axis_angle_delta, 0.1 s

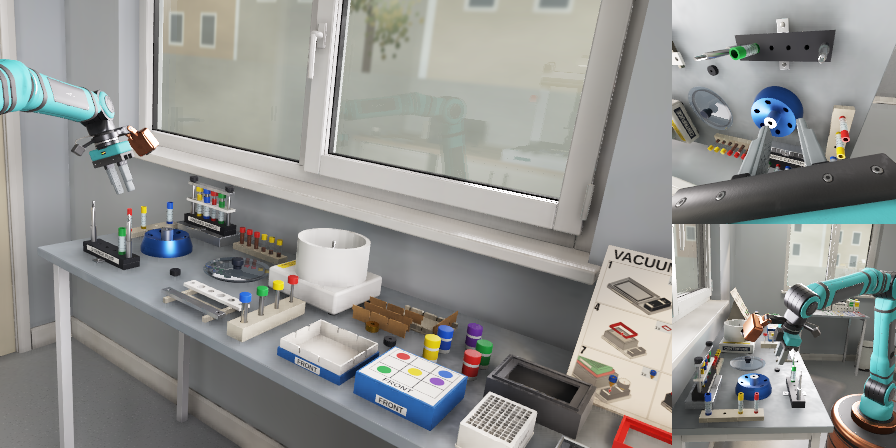R 735 204 176, 14 -34 -93, 2 94 -34, 33. Camera -383 -913 533, 89 38 -26, 41 -90 10

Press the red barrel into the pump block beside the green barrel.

position: 1.9 1.5 -0.1; rotation: 0.30 -0.20 -0.93 29.8
